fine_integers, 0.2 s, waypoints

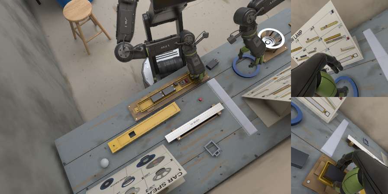R 407 -1 38, 1 1 -100, 97 25 1, 29, tips 15 25 124, 24 69 125, 6 69 125, -10 43 56, -22 42 51. L 467 205 155, 0 1 -100, -86 -51 -1, 42, tips 15 -18 124, 24 -75 126, 6 -75 125, -10 -40 66, -21 -39 59. Base. Camera 827 -319 951, -38 2 -93, 26 96 -8
40706,-66,3766,19257,24797,197,2906,1547,2492,12401,2400,6894,12490,619,6902,12521,-1005,4314,5584,-2169,4181,5116,46680,20514,15539,-27200,15483,115,4213,1483,-1803,12424,2358,-7534,12553,592,-7498,12536,-972,-4005,6607,-2123,-3859,5919,0,0,0

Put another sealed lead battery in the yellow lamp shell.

40681,-47,3766,19258,24789,201,1545,1597,2791,12351,2352,6799,12491,625,6758,12471,-1036,4260,5597,-2129,4179,5118,46671,20532,15536,-27195,15483,114,4210,1498,-1779,12426,2360,-7497,12557,588,-7527,12541,-974,-4007,6623,-2100,-3860,5922,4,-11,-1
